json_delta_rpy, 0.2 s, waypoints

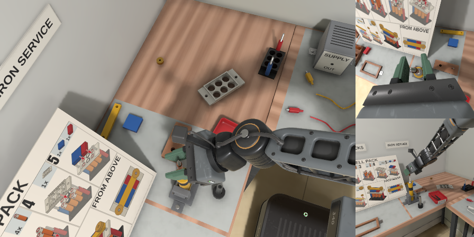R 585 7 228, 76 32 -57, 39 -92 0, 30. Camera 480 141 828, 21 -36 -91, -94 -34 -8

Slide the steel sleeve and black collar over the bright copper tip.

{"arm": {"position": {"x": -2.5, "y": -1.6, "z": 0.9}, "rotation": {"roll": 0.1, "pitch": -0.1, "yaw": -0.1}}}
